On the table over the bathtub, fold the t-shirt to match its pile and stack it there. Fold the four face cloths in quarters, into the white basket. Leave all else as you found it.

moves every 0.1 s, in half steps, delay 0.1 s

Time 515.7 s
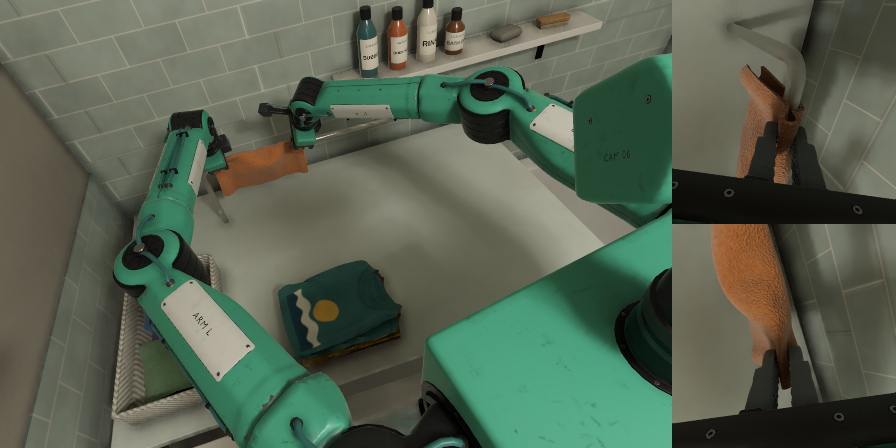C548 R453654459463582544487449585008e556594391 L407652447490584553471447580014e427605325

R506492496500500500497
L503494497500500500497
R504494495 L504492495
R504494495
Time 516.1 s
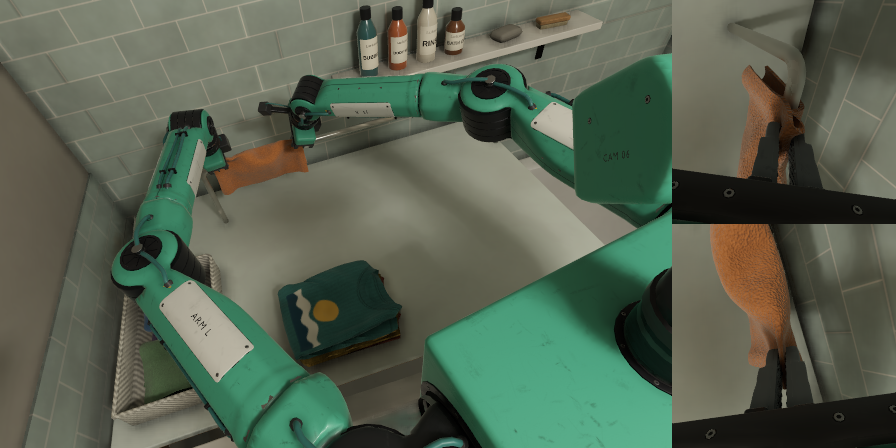C548 R453653458463582544487449585006e556593391 L407651447490585553471447580010e426605325

L504494495
R506496496502500501507
hold
hold
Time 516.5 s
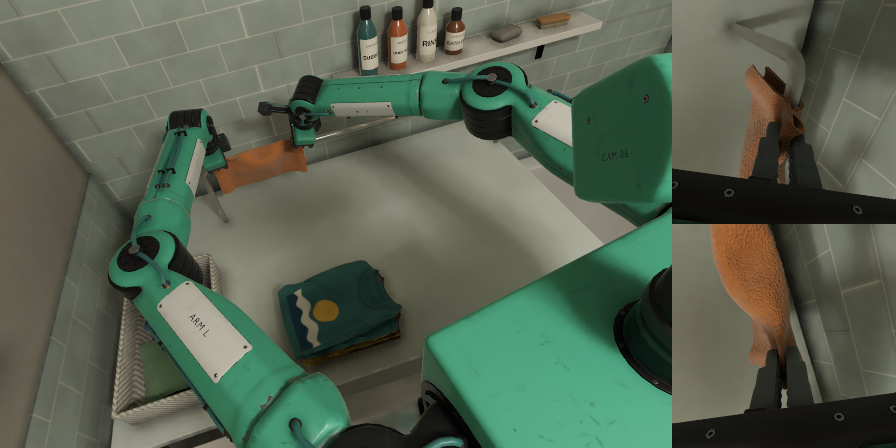C548 R453653458463582544487449585006e557593392 L407650447490585553471447580010e426605325

hold
hold
hold
hold
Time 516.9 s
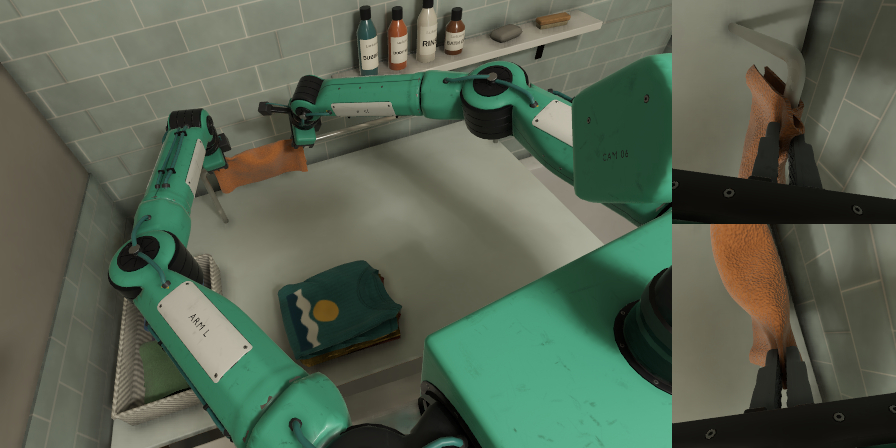C548 R453653458463582544487449585006e557593392 L407651447490585553471447580010e426605325

hold
R503498499
hold
hold
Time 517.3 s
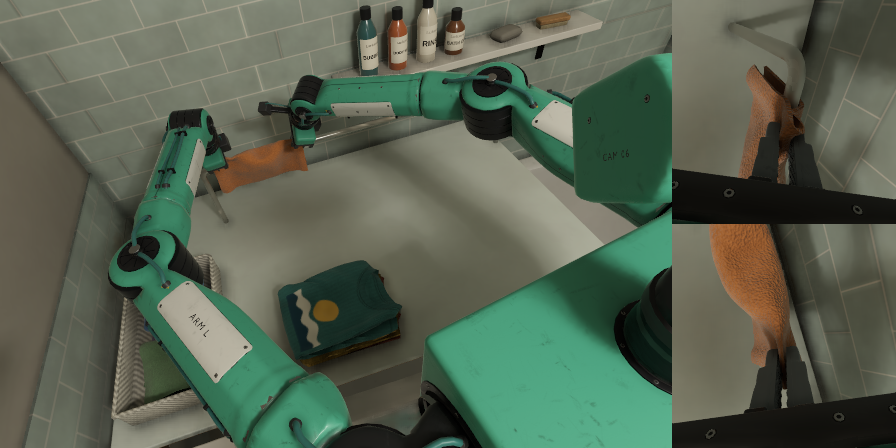C548 R453653458463582544487449585006e556593392 L407650447490585553471447580010e426605325

hold
hold
R506494496499500502490 L503494497500500500495
L504492495500500500495
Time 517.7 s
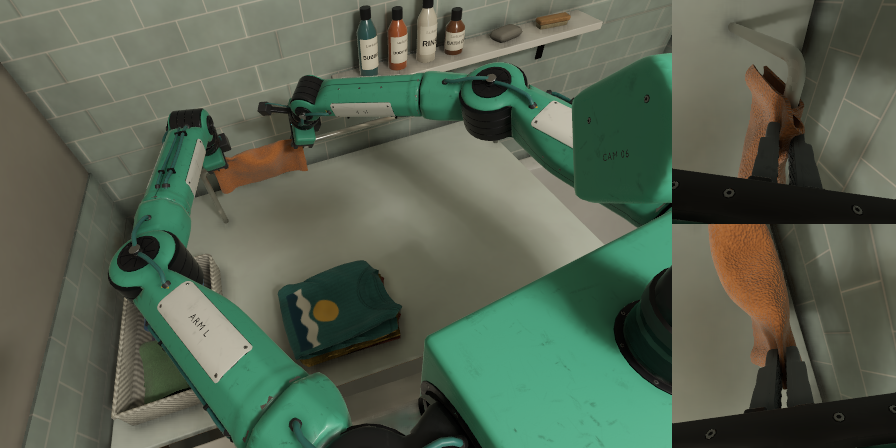C548 R453652458463582544488449585006e557593392 L407650447490585552471447580008e426605325

R505492494 L505490494
R506490492 L503490493
R506488492500502500500 L503490493499500502500
R505490494 L503490493
